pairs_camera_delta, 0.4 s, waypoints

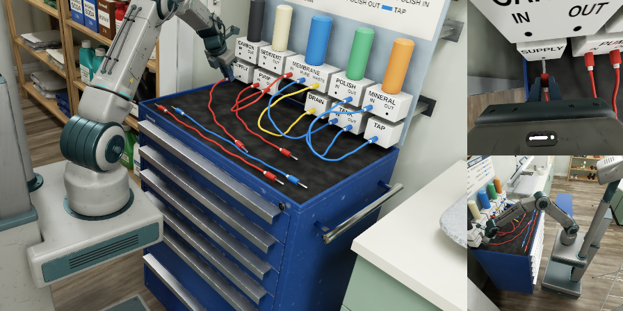R -16 -284 1525, 30 59 75, 67 43 -61, 14. Base. Camera 588, 8 -85 -51

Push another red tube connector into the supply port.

position x=+21 y=-6 z=+18 rotation rx=+0.1 ry=+0.0 rz=-0.1 grip=-14 | base forward=+0 left=+0 turn_left=+0.0
